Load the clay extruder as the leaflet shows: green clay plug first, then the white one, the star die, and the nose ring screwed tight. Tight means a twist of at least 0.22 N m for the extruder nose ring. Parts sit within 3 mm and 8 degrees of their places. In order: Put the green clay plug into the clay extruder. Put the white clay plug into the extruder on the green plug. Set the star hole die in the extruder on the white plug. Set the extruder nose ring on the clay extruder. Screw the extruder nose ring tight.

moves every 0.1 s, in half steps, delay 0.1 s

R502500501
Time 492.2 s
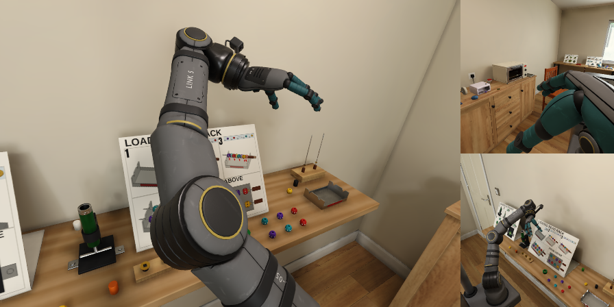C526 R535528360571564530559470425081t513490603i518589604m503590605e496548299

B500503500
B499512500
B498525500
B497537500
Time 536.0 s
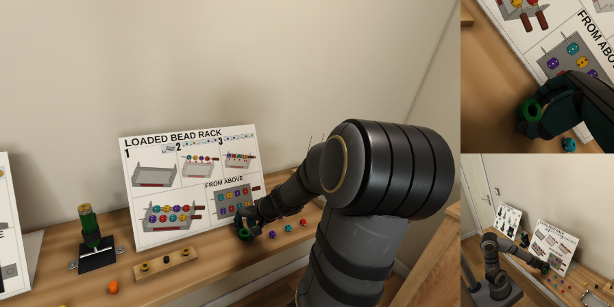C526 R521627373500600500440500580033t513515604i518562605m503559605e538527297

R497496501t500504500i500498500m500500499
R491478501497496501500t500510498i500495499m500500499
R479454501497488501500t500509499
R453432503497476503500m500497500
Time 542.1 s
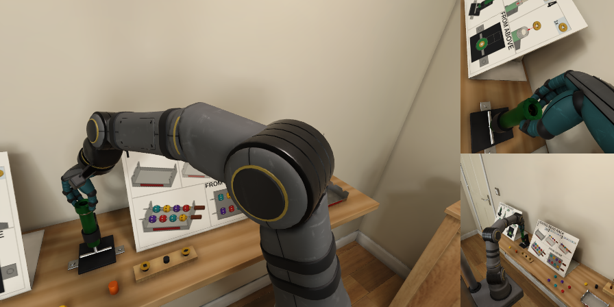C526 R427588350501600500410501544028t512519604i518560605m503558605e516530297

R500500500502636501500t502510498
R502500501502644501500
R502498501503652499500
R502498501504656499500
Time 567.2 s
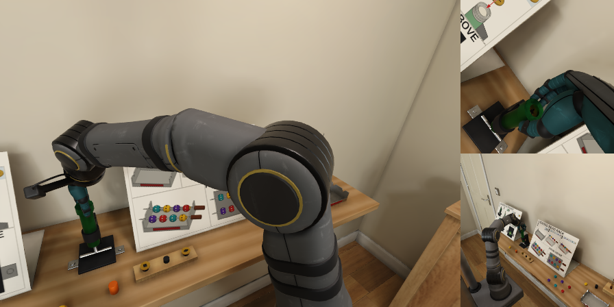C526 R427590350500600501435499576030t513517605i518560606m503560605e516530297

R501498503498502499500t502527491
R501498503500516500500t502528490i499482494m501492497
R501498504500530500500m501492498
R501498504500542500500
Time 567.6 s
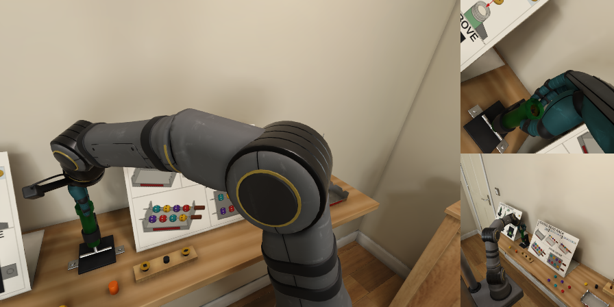C526 R427590349500600500438500579027t512520604i518560605m503559604e515530297

R503498505500546500500
R503498503499548502500
R503498503500548500500
R503498503500548500500
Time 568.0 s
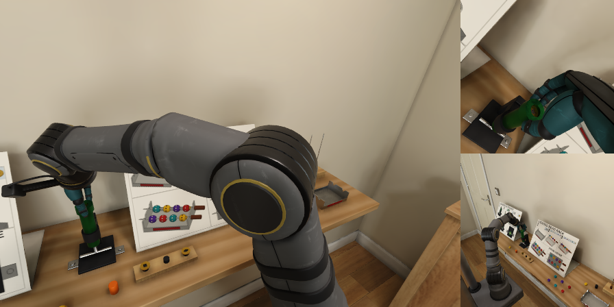C526 R427590349500600500460500592027t509520604i518559605m504560605e512531296

R503498503500548500500t507528490i499483495m500491497
R505498504500548500500
R503498503500544500500
R501498503500532500500t510528490
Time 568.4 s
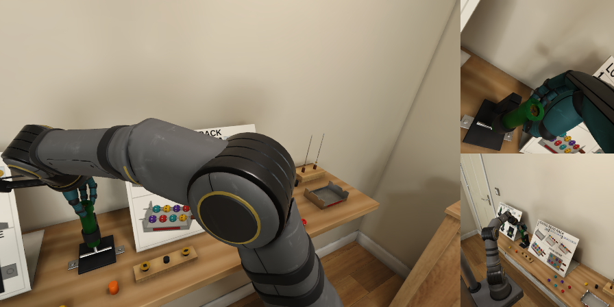C526 R427590350500600500486500599026t507520604i520559605m503559605e507533295

R501498503
hold
Rt512528490i497483495
hold
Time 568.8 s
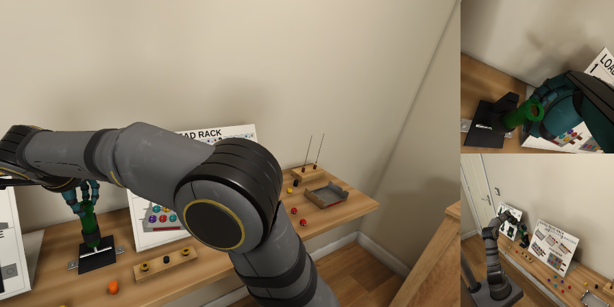C526 R427590350500600500496500600026t507520604i520559605m503559605e504535295

Rt513528490
R501498503500508500500
R501498503500520500500
R501498503500532500500
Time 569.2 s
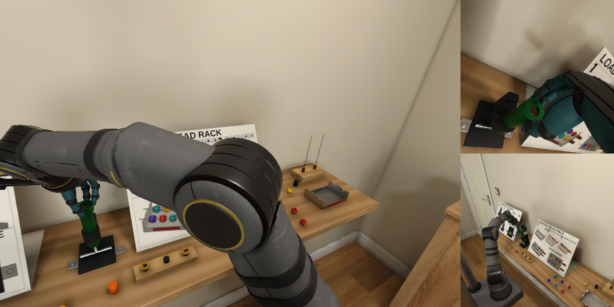C526 R427590350500600501498499600027t508520604i518559605m503559605e504535295

R501498503498538499500t513529489
R501498503500534500500
R501498503500524500500
R501498503500514500500t508515497i499491498m500496499
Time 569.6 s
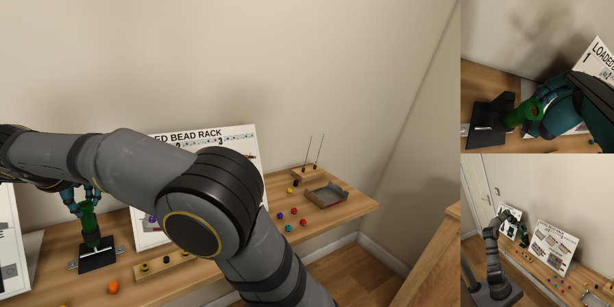C526 R427590350500600500516499599027t508520604i518559605m503558605e499538295

Rt501500500i500499500m500499500
Rt500499500i500501500m500501500
Rt501499500i500502500m500502500
Rt501499500i500502500m500503500
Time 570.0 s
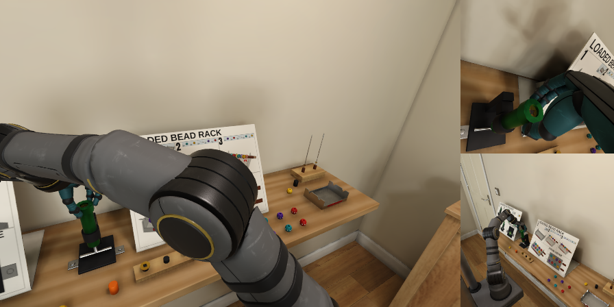C526 R427590350500600500520500598031t507517604i519561605m503560605e498538295

Rt501498500i500503500m500503500
Rt503493500i499506500m500506500
Rt504495500i499504500m500504500
Rt504498500
hold
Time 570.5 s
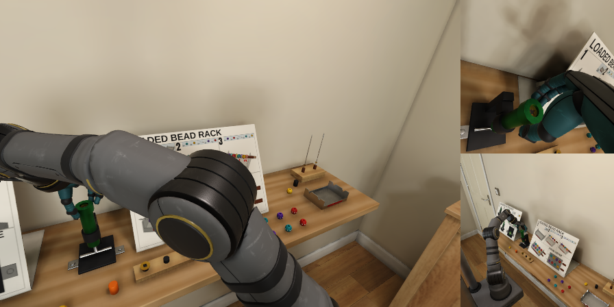C526 R427590350500600500521500598041t510512604i518566605m503565605e498539295

hold
R502500501t501506500i500495500m500495500
R502502501499500502500
Ri500495500m500495500
R501500503t500504500i500496500m500496500
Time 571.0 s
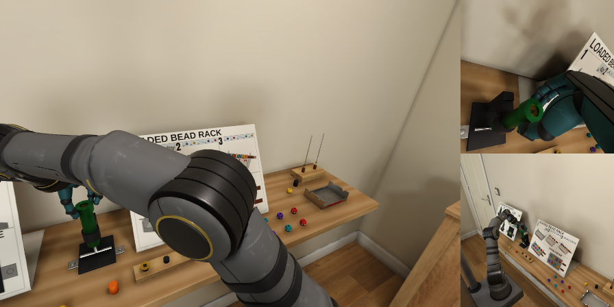C526 R427590350500600500521500598034t513516604i518563605m503562605e498539295

Rt500501500i500498500m501500500
R501498503500502500500t500506499i500495499m500499500e494504494
R502500501500514500500t501511498i499493498m500498499e485510495
R502500501500528500500t501513497i499492498m500497499
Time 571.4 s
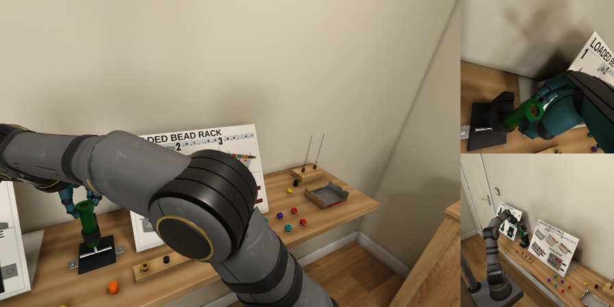C526 R427590350500600500521500598030t513517604i518560605m504560605e498539295

R501500503498542499500t501514497i499491498m500495499
R501498503498552499500
R504498501498552499500t504513498
R504498501500546500500t504510498i500493499m500497499
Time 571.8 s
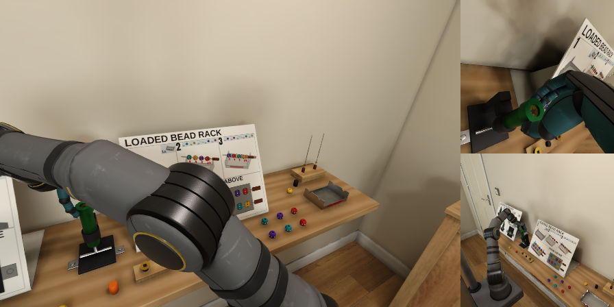C526 R427590350500600500544500590028t509519604i518560605m503559605e492543295

R504500501500532500500t503503500i500498500m500499500
R502496501t501500500i499501500m500501500
R502482501t501499500i499502500m500502500
R504464501t501499500i499502500m500503500
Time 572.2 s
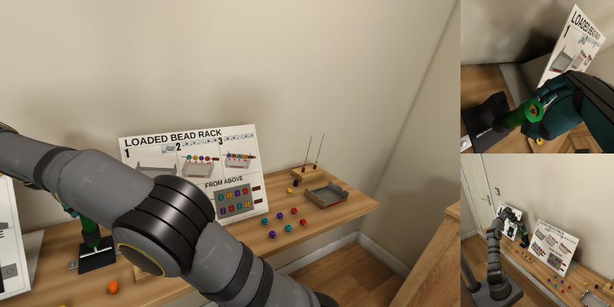C526 R427590350500600500559500581031t509517604i518561605m503560605e487548298

R509440499t501498500i500502500m500503500
R515424494t501494500i500505500m500506500
R527416488t502489500i500510500m500511500
R538418481i500509500
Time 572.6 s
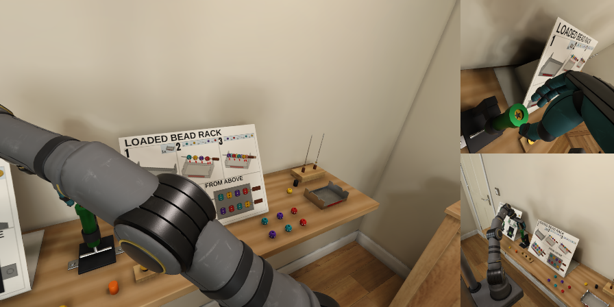C526 R428580349500600500559500581040t510513604i518565606m503565605e487548298

R551426475t502494500i500506500
R556438472
R551454475
R542468480
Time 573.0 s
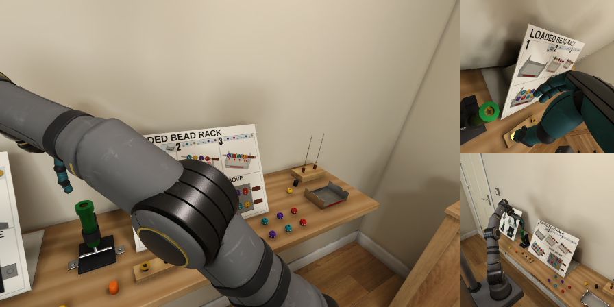C526 R437567344499600500559500581055t512505604i518573606m503573605e495540295

R527482488
hold
hold
hold
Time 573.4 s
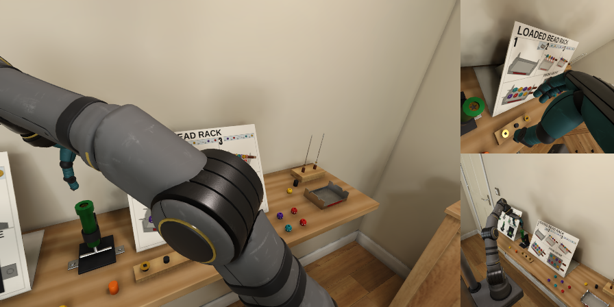C526 R440565343500600500559500581055t512505604i518573606m503573605e499538294

hold
hold
hold
hold
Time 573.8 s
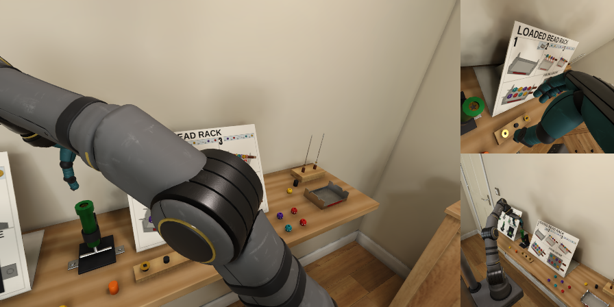C526 R440565343500600500559500581055t512505604i518573606m503573605e499538294

hold
hold
hold
hold
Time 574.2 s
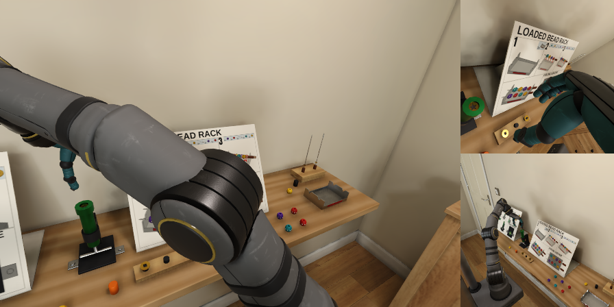C526 R440565343500600500559500581055t512505604i518573606m503573605e499538294

done
